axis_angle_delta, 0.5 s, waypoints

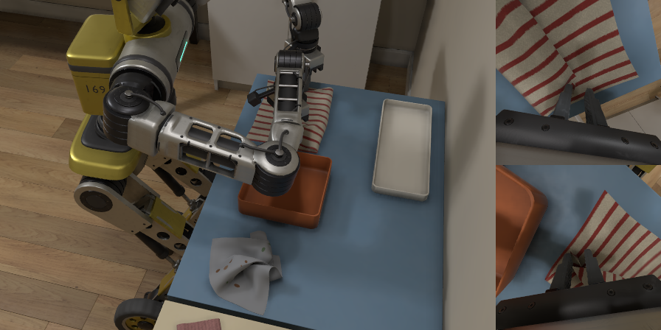R 347 11 26, 0 0 -100, -60 80 0, 22. L 375 209 26, 0 0 -100, -64 77 0, 22. Base. Camera 377 -963 939, -9 68 -73, 99 12 -1

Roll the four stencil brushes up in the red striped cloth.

right position: -2.6 0.1 3.0; rotation: 0.00 0.00 1.00 18.8
left position: -2.5 0.7 3.1; rotation: 0.00 0.00 1.00 17.9
base: 0.0 0.0 0.0
